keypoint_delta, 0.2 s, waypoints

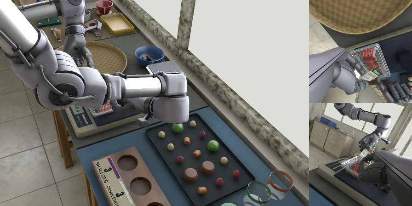R -73 637 686, -47 86 19, -54 -46 70, 0, tips 33 78 94, 26 111 121, 5 40 64, -11 37 59, -27 36 54. L -172 569 789, 54 19 -82, 44 -89 8, 3, tips 15 -32 124, 21 -57 125, 5 -43 74, -11 -40 66, -27 -38 59. Base. Camera 1432, 4 65 76, 100 -6 0

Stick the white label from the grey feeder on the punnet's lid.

R497495500502502496502502496t501500500i498484504m500500500r500500501l500500500 L494496510500502500504494500t500500500i500500500m500500500r500500500l500500499 B500499500
